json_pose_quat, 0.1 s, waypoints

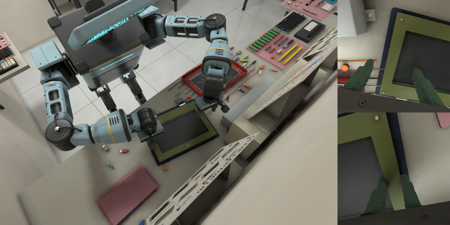R 514 -46 30, 0 1 -100, -16 -99 -1, 26. L 573 231 98, 0 -1 -100, -16 -99 1, 70. Base. Camera 880 -167 907, -44 27 -86, 57 82 -4
{"right": {"position": [0.514, -0.046, 0.030], "rotation": [0.003, -0.997, 0.081, 0.000], "gripper": 0.026}, "left": {"position": [0.573, 0.231, 0.098], "rotation": [0.003, 0.997, -0.079, -0.001], "gripper": 0.070}, "base": [0.000, 0.000, 0.000]}

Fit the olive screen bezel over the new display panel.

{"right": {"position": [0.513, -0.046, 0.029], "rotation": [0.002, -0.997, 0.076, -0.001], "gripper": 0.044}, "left": {"position": [0.572, 0.231, 0.098], "rotation": [0.002, 0.997, -0.074, -0.002]}}
